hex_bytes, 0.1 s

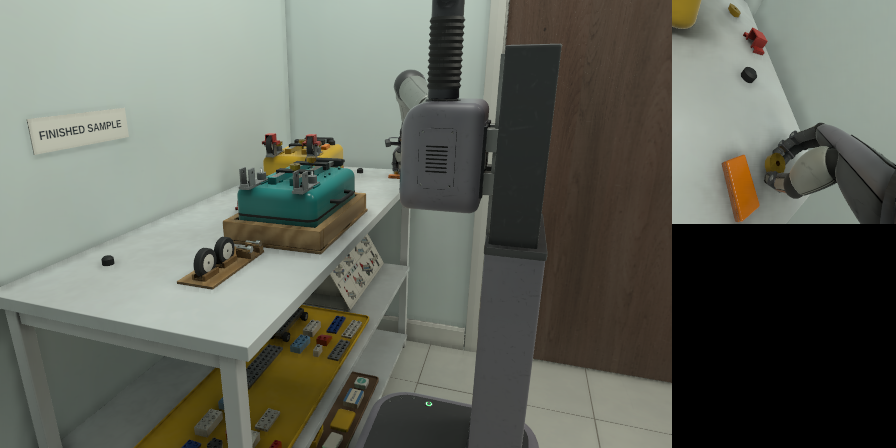R 224 380 1773, 0 100 0, -18 0 98, 18, tips 12 24 104, 20 55 106, 5 53 105, -9 35 48. Base. Camera 1153, 0 31 95, 100 1 0

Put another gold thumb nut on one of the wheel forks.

7FE800796800800800F7F800800800800800800800800800800800800800800800
